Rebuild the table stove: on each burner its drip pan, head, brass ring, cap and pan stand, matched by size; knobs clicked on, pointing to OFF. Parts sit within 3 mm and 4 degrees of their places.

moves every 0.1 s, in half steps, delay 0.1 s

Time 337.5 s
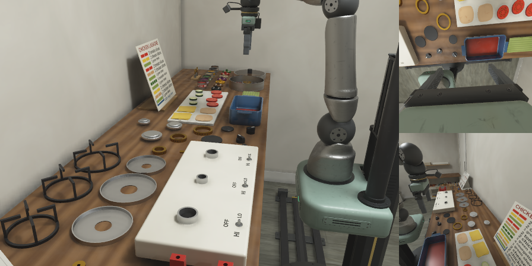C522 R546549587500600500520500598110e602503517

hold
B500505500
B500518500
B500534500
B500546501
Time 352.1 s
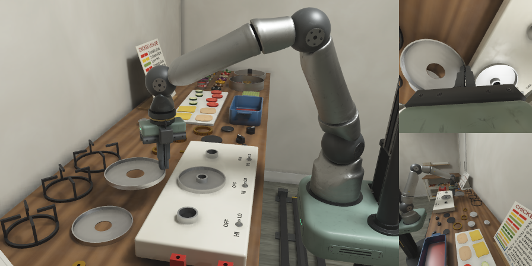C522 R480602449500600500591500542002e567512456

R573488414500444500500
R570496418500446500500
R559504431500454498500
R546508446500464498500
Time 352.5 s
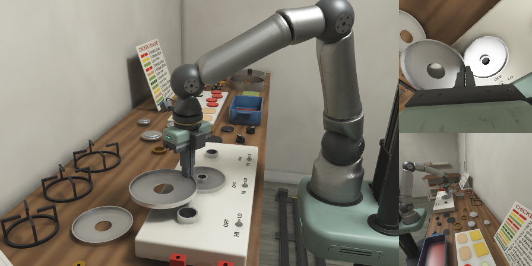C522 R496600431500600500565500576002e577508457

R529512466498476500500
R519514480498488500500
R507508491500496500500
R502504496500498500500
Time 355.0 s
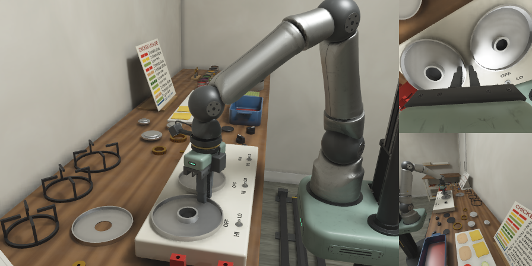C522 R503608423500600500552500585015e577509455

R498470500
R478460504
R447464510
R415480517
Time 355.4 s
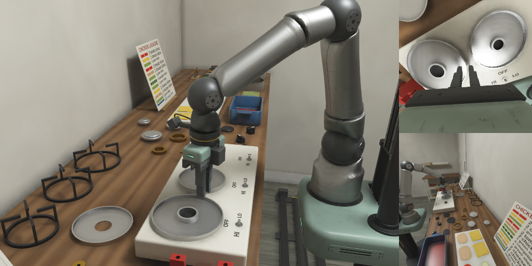C522 R499602423500600500552500585015e575509455

R395500520
R387516521500500500506e417550464
R385526521
R391534519
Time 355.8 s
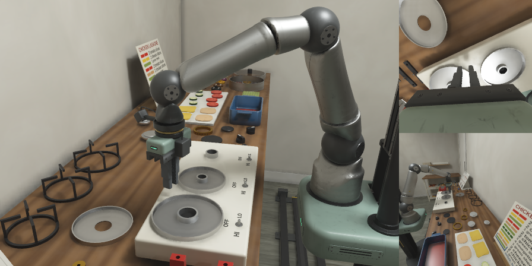C522 R476603428500600500552500585021e557520449

R399544522
R415548517
R437546511
R458540507
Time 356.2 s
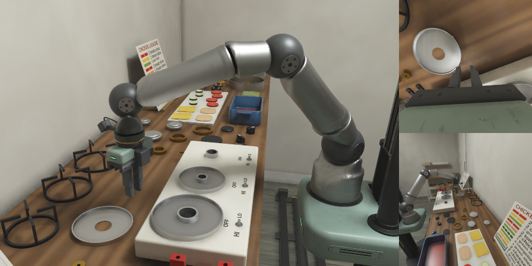C522 R456612432501600500552500585021e541533447

R478532504
R492522501
hold
R500500500
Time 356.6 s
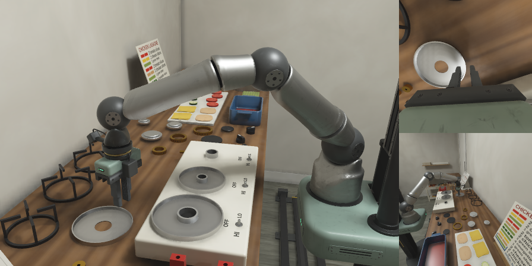C522 R452618433500600500552500585021e538537447

hold
hold
R500510500
R500520500
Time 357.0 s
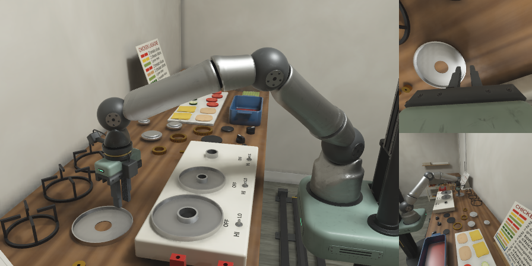C522 R452619433500600500552500585021e538537447

R500522500
R500518500
R500514500
R500512500
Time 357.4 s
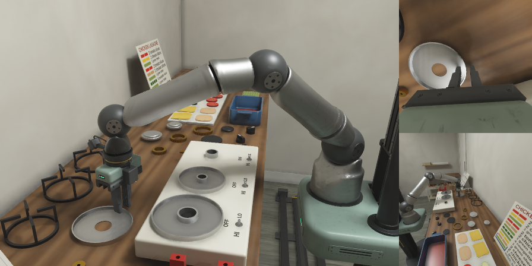C522 R452623433500600500552500585021e537538447

hold
hold
R500500500500500500479
hold
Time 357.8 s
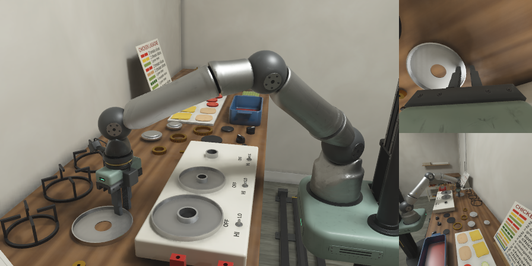C522 R452624433500600500552500585015e537538447

hold
hold
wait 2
R500476500
R502452502
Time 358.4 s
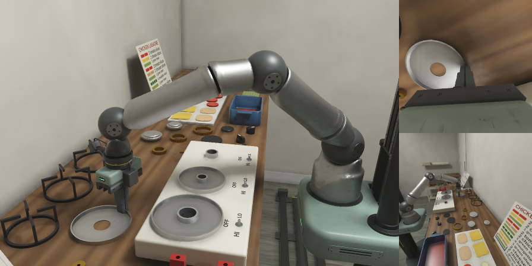C522 R452623433500600500552500585001e537537447

R511434511
R524428524
R550434546
R572450569
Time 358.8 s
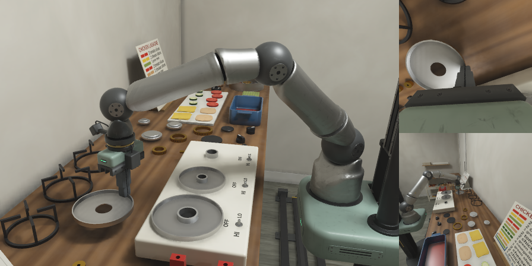C522 R455609436500600500552500585001e545528451

R583464580
R585474582
R587480583
R587484585
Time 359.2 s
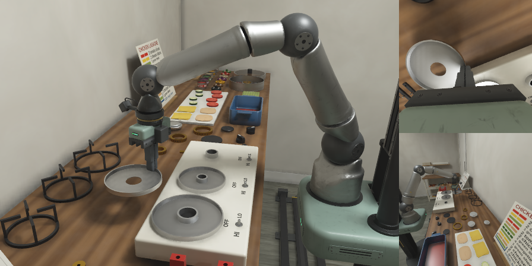C522 R474602454500600500552501585001e562514461

R587490585
R587494583
R587496583
R587498585
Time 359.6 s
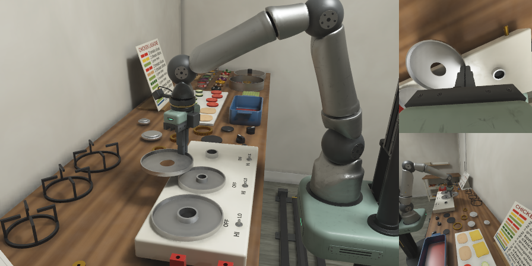C522 R493600472500600500552501585001e579506471

R585500582
R578502576
R565506563
R552510552
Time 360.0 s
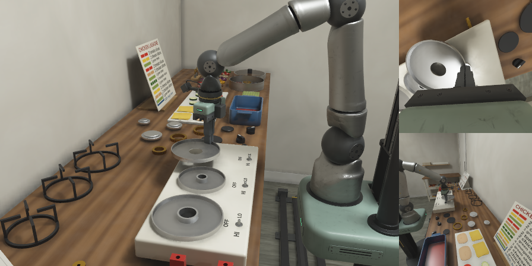C522 R511600490500600500552501585001e593503479

R537510535
R522510520
R509506509
hold
